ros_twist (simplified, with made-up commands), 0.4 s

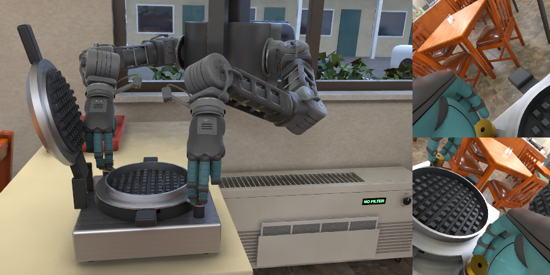R 696 15 967, 1 -1 -100, 83 56 0, 30, tips 14 23 124, 24 68 125, 6 68 125, -10 41 59. L 741 272 969, 0 0 -100, -89 -46 0, 29, tips 15 -25 124, 24 -69 125, 6 -69 125, -10 -40 63. Base. Camera 1284 560 1261, -85 -43 -29, -46 89 2

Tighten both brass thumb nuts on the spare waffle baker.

right_twist: {linear: {x: -0.001, y: 0.002, z: 0.002}, angular: {x: 0.00, y: 0.00, z: 0.85}}
right_gripper: {position: 0.030}
right_thumb: {thumb_x: 0.000, thumb_y: 0.000, thumb_z: 0.000}
right_index: {index_x: 0.000, index_y: 0.000, index_z: 0.000}
right_middle: {middle_x: 0.000, middle_y: 0.000, middle_z: 0.000}
right_ring: {ring_x: 0.000, ring_y: -0.002, ring_z: 0.009}
left_twist: {linear: {x: -0.002, y: 0.001, z: 0.000}, angular: {x: 0.01, y: 0.00, z: 0.83}}
left_gripper: {position: 0.029}
left_thumb: {thumb_x: 0.000, thumb_y: 0.000, thumb_z: 0.000}
left_index: {index_x: 0.000, index_y: 0.000, index_z: 0.000}
left_middle: {middle_x: 0.000, middle_y: 0.000, middle_z: 0.000}
left_ring: {ring_x: 0.000, ring_y: -0.002, ring_z: 0.002}
cmd_vel: {linear: {x: 0.000, y: 0.000}, angular: {z: 0.000}}
